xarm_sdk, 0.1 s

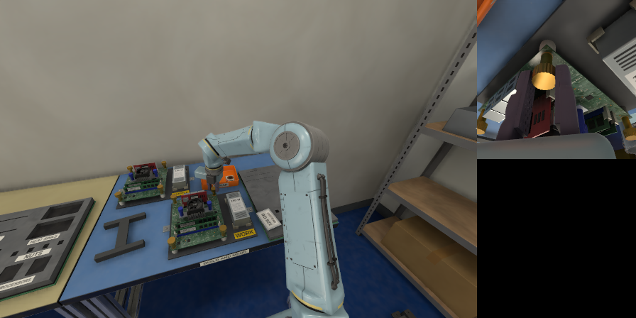R 569 101 47, 0 0 -100, -54 -84 0, 22. Camera 26 160 527, 81 -23 -53, -28 -96 0
arm.set_servo_cartesian([569.3, 100.6, 47.2, -179.8, 0.1, -32.7])
arm.set_gripper_position(254)

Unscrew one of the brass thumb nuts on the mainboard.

arm.set_servo_cartesian([573.5, 98.9, 47.1, -179.8, 0.1, -11.1])
arm.set_gripper_position(180)
